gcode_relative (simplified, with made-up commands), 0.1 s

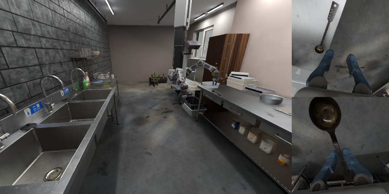R 394 -553 903, 0 -1 -100, 82 -57 0, 7. L 472 303 952, 0 0 -100, -54 -84 0, 28. Base. Camera 912 -1657 1408, -65 67 -36, 72 69 -1

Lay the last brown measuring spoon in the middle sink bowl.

T1 G91 G1 X0.0 Y0.0 Z0.0 A0.0 B0.0 C0.0 S4.5
T2 G91 G1 X3.3 Y14.6 Z-17.8 A0.0 B0.0 C-2.0 S28.5
